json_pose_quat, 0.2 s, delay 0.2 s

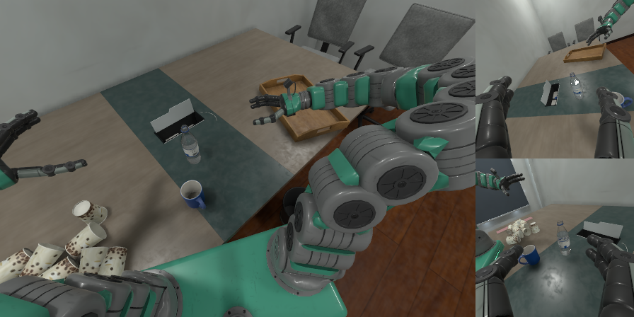R 490 -227 1038, 21 95 -24, 95 -25 -17, 100, tips 0 -59 146, 12 58 147, -12 58 147. L 410 298 1150, 65 -73 -23, -74 -52 -44, 126, tips 0 75 145, 12 -74 147, -12 -74 147. Camera 19 -21 1481, 55 -17 -82, -29 -96 0
{"right": {"position": [0.490, -0.227, 1.038], "rotation": [0.426, -0.656, -0.437, -0.444], "gripper": 0.100, "thumb": [0.000, -0.059, 0.146], "index": [0.012, 0.058, 0.147], "middle": [-0.012, 0.058, 0.147]}, "left": {"position": [0.410, 0.298, 1.150], "rotation": [0.118, 0.621, -0.477, 0.610], "gripper": 0.126, "thumb": [0.000, 0.075, 0.145], "index": [0.012, -0.074, 0.147], "middle": [-0.012, -0.074, 0.147]}}

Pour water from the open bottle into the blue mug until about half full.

{"right": {"position": [0.540, -0.170, 0.981], "rotation": [0.458, -0.578, -0.535, -0.413]}}
